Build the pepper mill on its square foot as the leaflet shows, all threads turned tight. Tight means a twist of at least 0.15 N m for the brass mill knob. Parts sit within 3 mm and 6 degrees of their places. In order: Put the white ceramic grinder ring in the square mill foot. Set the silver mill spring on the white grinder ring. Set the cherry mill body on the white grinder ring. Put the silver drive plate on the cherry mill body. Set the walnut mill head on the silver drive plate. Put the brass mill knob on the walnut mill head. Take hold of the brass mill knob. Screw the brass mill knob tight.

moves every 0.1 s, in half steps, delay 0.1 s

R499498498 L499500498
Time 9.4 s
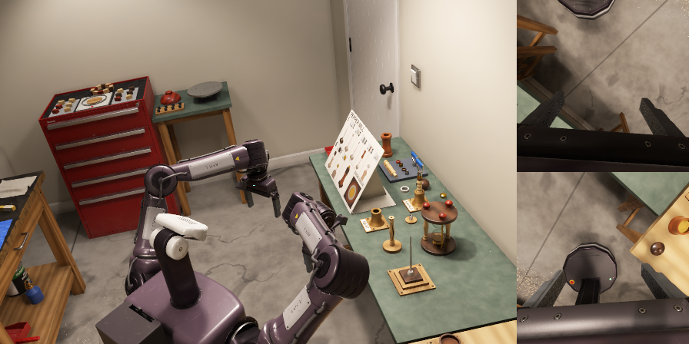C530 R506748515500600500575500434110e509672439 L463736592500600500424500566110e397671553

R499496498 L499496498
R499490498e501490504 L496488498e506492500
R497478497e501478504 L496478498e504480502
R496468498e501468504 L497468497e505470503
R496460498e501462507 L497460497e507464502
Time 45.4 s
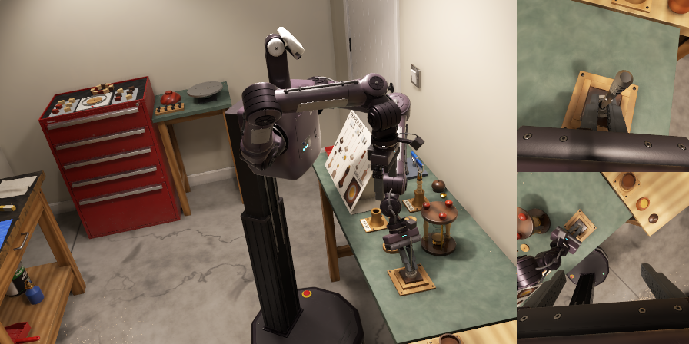C530 R555693539500600500451500413110e478618542 L578790557517583447405500469011e588688652

hold
hold
hold
hold
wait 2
L497478514
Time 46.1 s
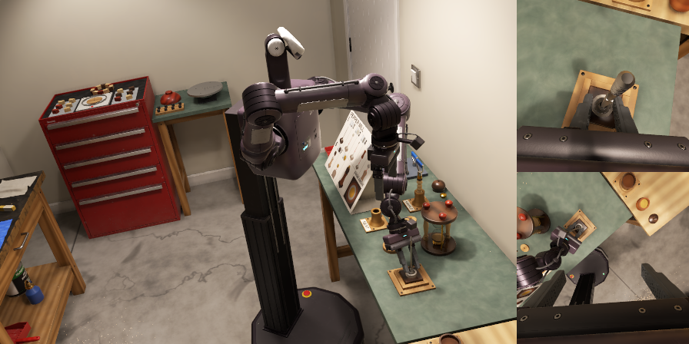C530 R555693539500600500451500413110e478618542 L578790557517583447405500469029e588688652

L493458529500500502500
L492436551502498502500e524450539
L493420570506498503503
L497414582510498503500
L503418589512498503505
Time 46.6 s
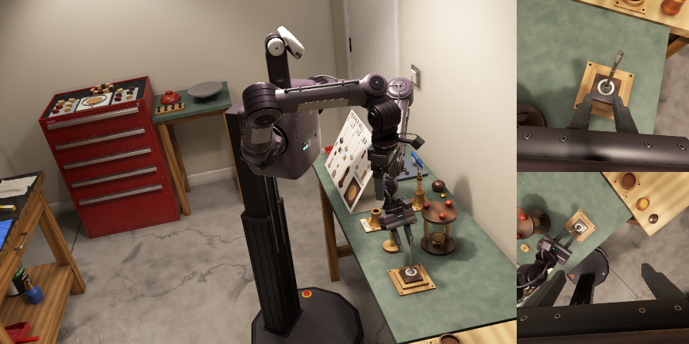C530 R555693539500600500451500413110e478618542 L576774569516585450405499468029e593678661

L508424595514498503500
L513430600514496503507
L519436605512496505500e502448593
L525442607510498505500
L528450610508500503500
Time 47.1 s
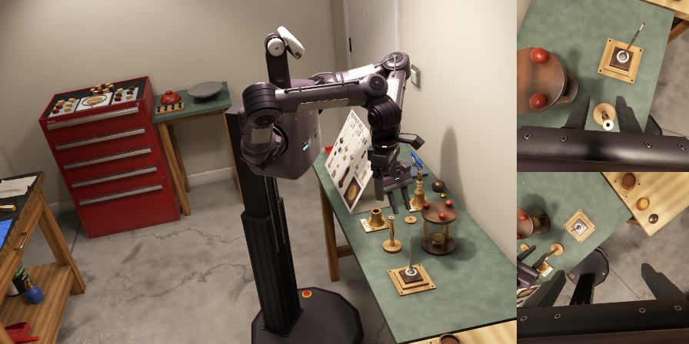C530 R555693539500600500451500413110e479618542 L580755595514590459406499466037e596662684

L532458612506500501505
L536466614
L538472615
L536478614e438524630
L536482614502498502505e426536623
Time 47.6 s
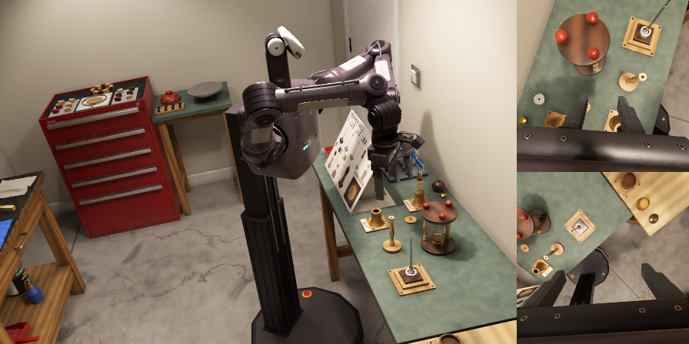C530 R555693539500600500451500413110e479618542 L589745623514591462406500466042e588660720

L536486614e417554614
L534488616e409564599
L532490616502498500500
L528492618502496500505
L523492619504494500500
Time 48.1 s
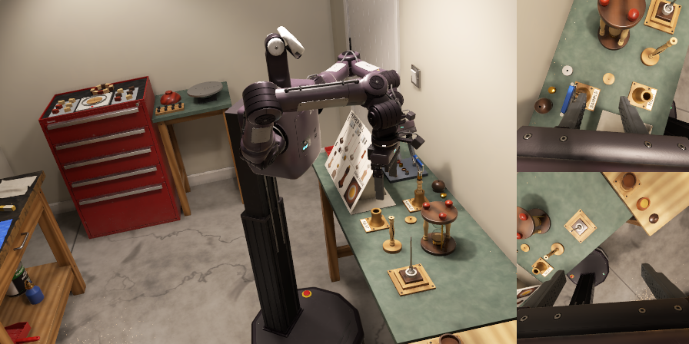C530 R555693539500600500451500413110e479618542 L599741658514592462407499464052e564676750

L519492621504494500500e418530533
L515494622506492503500e420500530
L509494626510490503505e431478523
L503492623510490503500e438468517
L499492623510488505503e440456514
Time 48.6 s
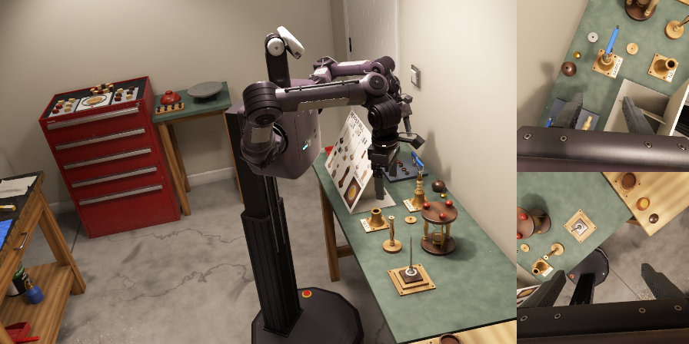C530 R555693539500600500451500413110e479619542 L604740688515593467409500458057e539683760

Re504500502 L495494624510486505500e443444508
L491494622510486505503e447432502
L487494621510486505500e450420497
L483496621508484503504e455416487
L483498619506482503500e466420482
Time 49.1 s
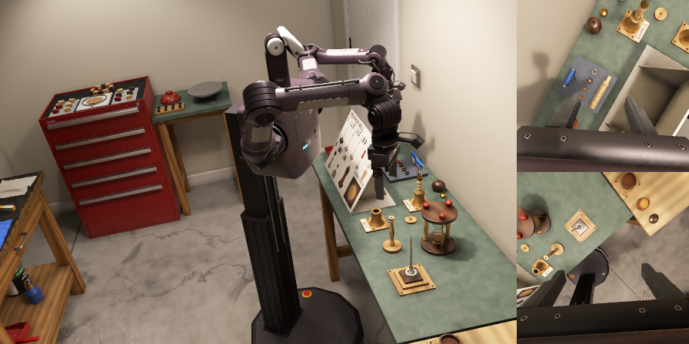C530 R555693539500600500451500413110e479618542 L602738726514596477416499446067e523666762

L481500619504482502503
L479506618502482500500
L479510616500482498504
L478512610496482496500
L479514602493482493500
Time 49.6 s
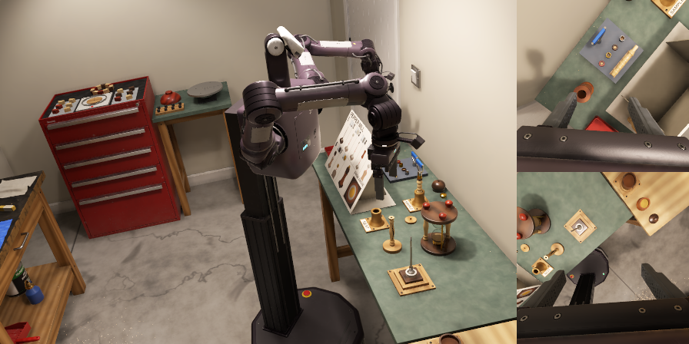C530 R555693539500600500451500413110e479618542 L598739755516597481425499434074e514654758

L486512577493486491500e490514503
L488508551497490494500e494516503
L493504523498496496500e498508502
hold
hold
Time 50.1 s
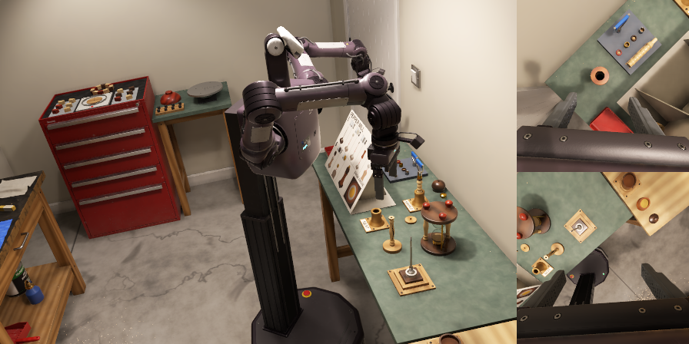C530 R555693539500600500451500413110e479619542 L595743774524595478433500426074e512656758

hold
hold
hold
L496498498
L494498495
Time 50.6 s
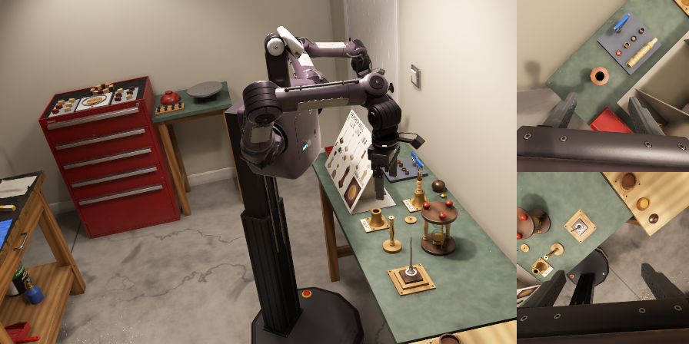C530 R555693539500600500451500413110e479618542 L595743774524595478433500426074e512656758

hold
hold
hold
L502516496493500491500
L509538495482500480500
L515560494471498469500
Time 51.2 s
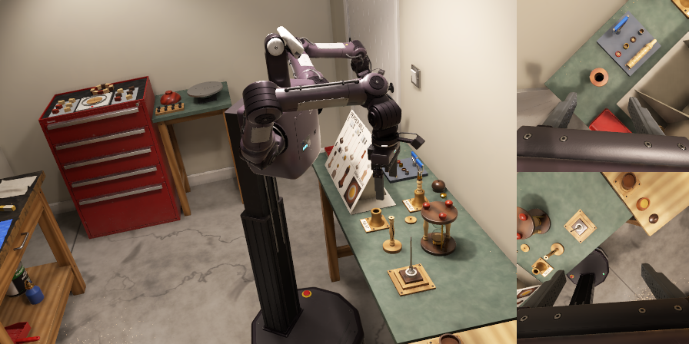C530 R555693539500600500451500413110e479618542 L595744773526593476433500426074e510657759

L521576490464498460500
L523580488466500460500e493598509
L519574488471500467500e506592505
L513558487484500482500
L507540491495500493500
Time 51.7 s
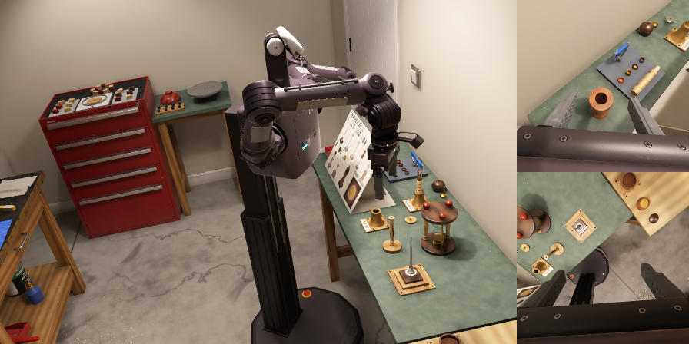C530 R555692539500600500451500413110e479618542 L601764771553569452433499426074e508679761

L503518494
hold
hold
L496498502
hold
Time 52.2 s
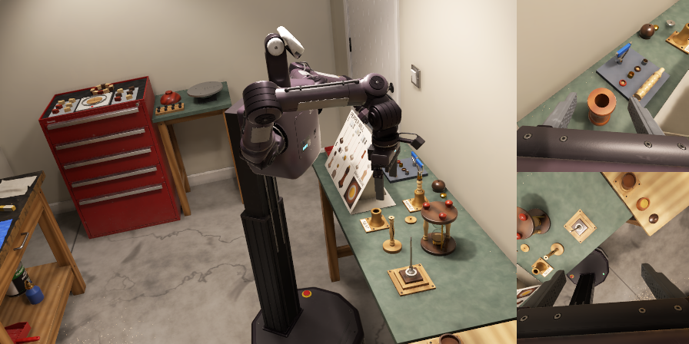C530 R555693539500600500451500413110e479618542 L602769770555567450433500426074e510683761

hold
L505514492
L512532485
L516546484
L514556485
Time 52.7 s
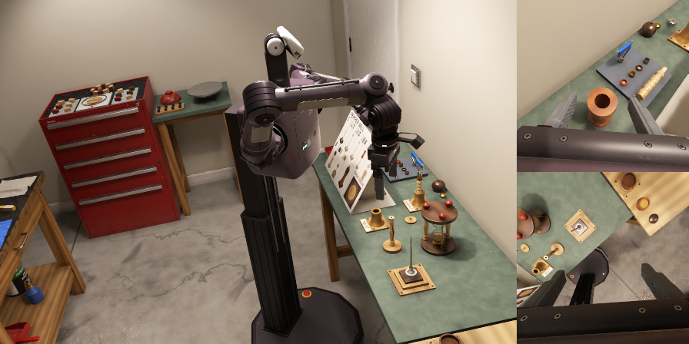C530 R555693539500600500451500413110e479618542 L603772769555567450433500426074e512685761

L507554493502500500500
L500544498
L496536500
L496530500
L496518500
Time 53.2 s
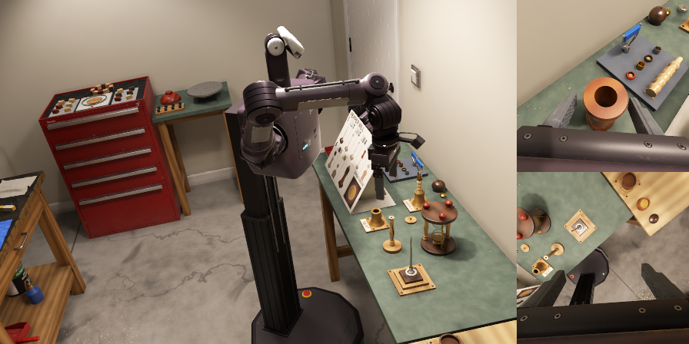C530 R555693539500600500451500413110e479618542 L606787766555567450433500426074e518692760

hold
hold
L498496498500500500460
L498496498500500500460
L498498500500500500460
hold
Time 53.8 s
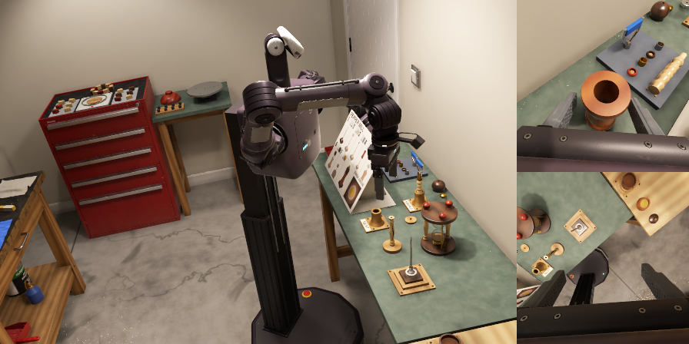C530 R555693539500600500451500413110e479618542 L606790766555567450433500426074e519693760

L496498500500500500460
L496498498500500500460
L498498500500500498490
L498498500500500498490
L498498500500500500490e500508498
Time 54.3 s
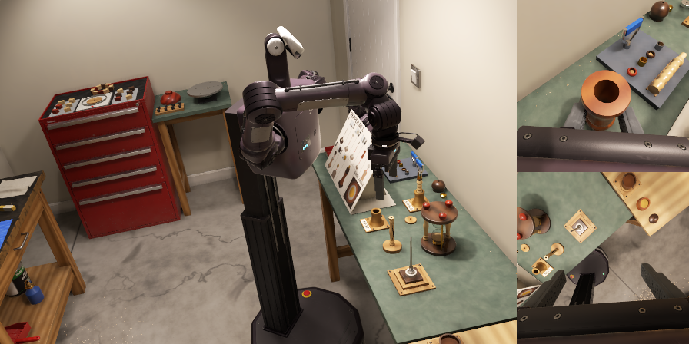C530 R555693539500600500451500413110e479618542 L606790766555567450433500426039e519694760

hold
hold
hold
hold
hold
L498476498
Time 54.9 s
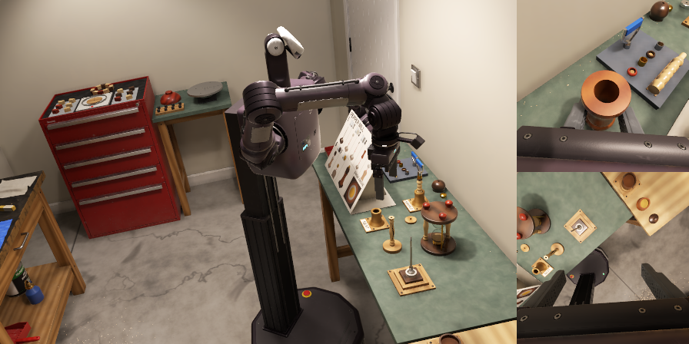C530 R555693539500600500451500413110e479618542 L606790766555567450433500426039e519694760

L497452494500504500500
L491430471500522500500
L488416444500540500500
L488416420500550500500
L486424408500554500500
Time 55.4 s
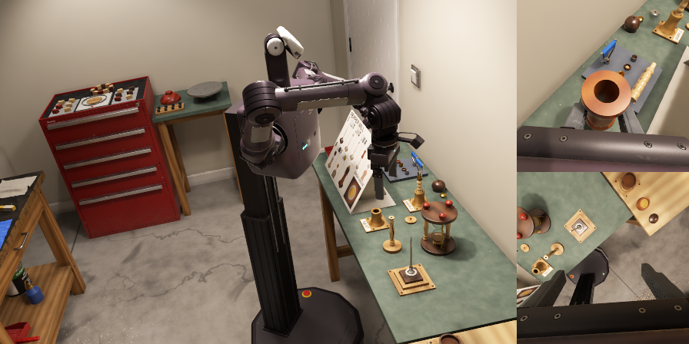C530 R555693539500600500451500413110e479618542 L604774758543568441419500441039e518683762

L487428400498552500500
L487432398498544500500
L487436398498536500500
L489438400498528500500
L491440398498522500500
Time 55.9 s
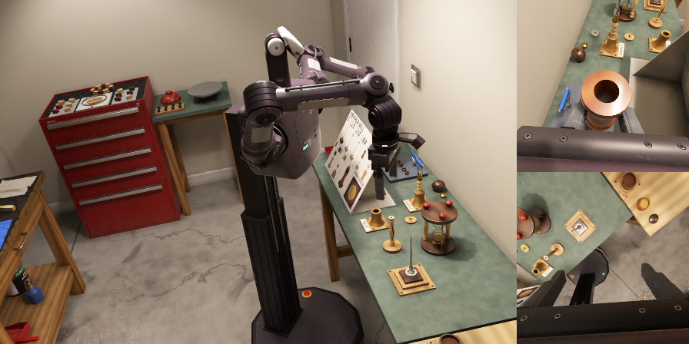C530 R555693539500600500451500413110e479618542 L602755731515568428402500479039e524668762

L493444399498520500500e502502500
L493448397500516500500e500510504
L493450395500512500500e502512504
L493452395500510500500e510514503
L493456393498510500500e520518504
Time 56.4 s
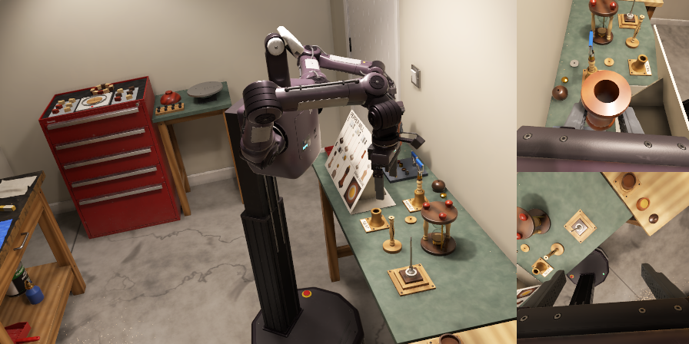C530 R555693539500600500451500413110e479618542 L600741702504568426400500495039e523667762

L492460390498508500500e528520501
L492464388500506500500
L492468387
L492474387498502498500
L490480386
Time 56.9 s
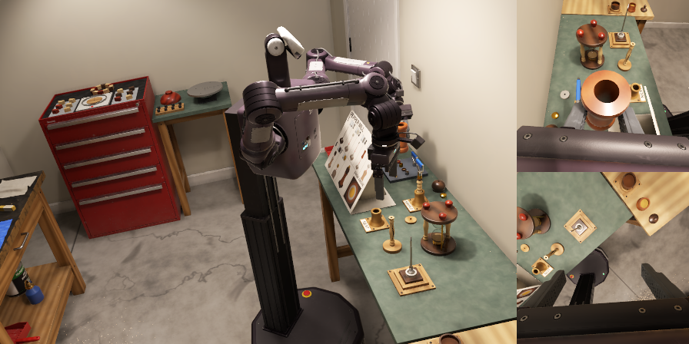C530 R555693539500600500451500413110e479618542 L599731671499568426400499501039e532672762

L490486386
L490490386
L488494386500498500500
L486500384
L484506386500498500500
